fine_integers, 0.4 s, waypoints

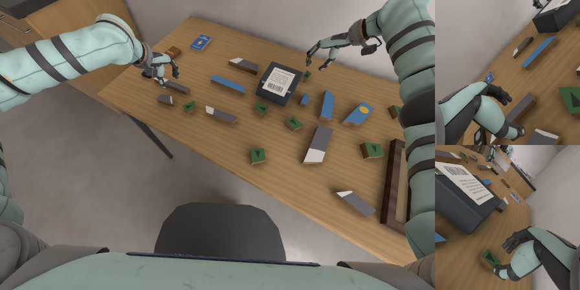R 701 -334 865, 0 0 -100, 59 81 0, 33, tips 13 17 104, 20 62 105, 5 62 105. L 602 194 868, -1 -1 -100, -90 43 0, 48, tips 13 -8 105, 20 -67 106, 5 -70 105. Base. Camera 193 3 1240, 41 3 -91, 5 -100 -1
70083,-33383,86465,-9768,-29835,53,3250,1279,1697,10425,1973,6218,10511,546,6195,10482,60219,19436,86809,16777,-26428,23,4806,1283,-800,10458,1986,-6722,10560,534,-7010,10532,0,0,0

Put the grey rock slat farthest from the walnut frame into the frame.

70099,-33373,86462,-9764,-29844,50,3240,1291,1665,10430,1971,6236,10513,544,6213,10488,63709,21084,83962,16936,-26448,-43,3493,1280,-1462,10464,1986,-6222,10560,534,-6249,10536,18,7,2
